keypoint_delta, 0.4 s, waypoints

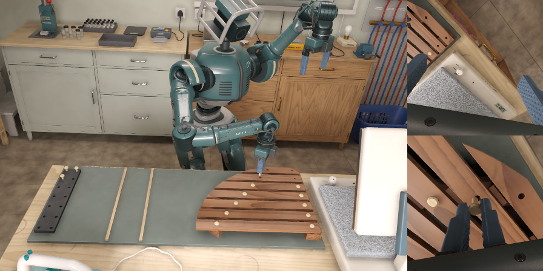R 268 853 1085, 0 100 0, 43 0 90, 15. L 443 501 1263, 0 100 0, 81 0 59, 110. Base. Camera 952, 3 55 84, 100 -5 0

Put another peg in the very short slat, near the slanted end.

R504500501507501512494501485 L500500500 B500500500
